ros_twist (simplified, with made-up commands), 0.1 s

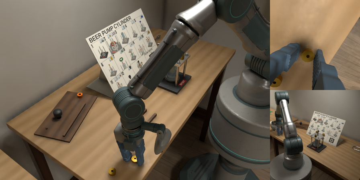R 206 545 14, -12 -5 -99, -94 -31 13, 32. Base. Camera -100 908 695, 52 -58 -62, -75 -66 0

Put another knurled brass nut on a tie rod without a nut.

twist: {linear: {x: 0.000, y: 0.003, z: -0.007}, angular: {x: 0.00, y: 0.00, z: 0.00}}
gripper: {position: 0.020}
cmd_vel: {linear: {x: 0.000, y: 0.000}, angular: {z: 0.00}}
